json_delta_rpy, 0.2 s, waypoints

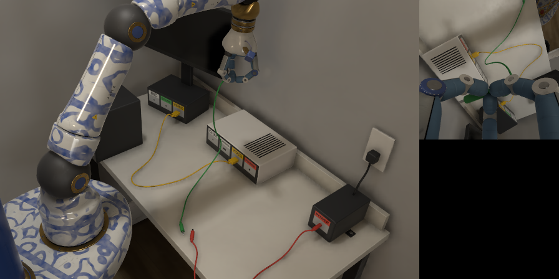R 537 -163 378, -7 3 -100, -20 98 5, 4, tips 0 -10 133, 8 5 132, -8 6 134. Base. Camera -440 -615 1000, 70 37 -61, 50 -87 4

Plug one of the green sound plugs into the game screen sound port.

{"arm": {"position": {"x": 0.3, "y": 1.4, "z": -0.3}, "rotation": {"roll": -0.1, "pitch": 0.0, "yaw": 0.0}, "grip": 0.00, "thumb": {"thumb_x": 0.0, "thumb_y": 2.1, "thumb_z": -1.3}, "index": {"index_x": -0.4, "index_y": 0.8, "index_z": 0.1}, "middle": {"middle_x": 3.1, "middle_y": -3.2, "middle_z": -2.3}}, "base": {"forward": 8.1, "left": 10.4, "turn_left": 5.8}}
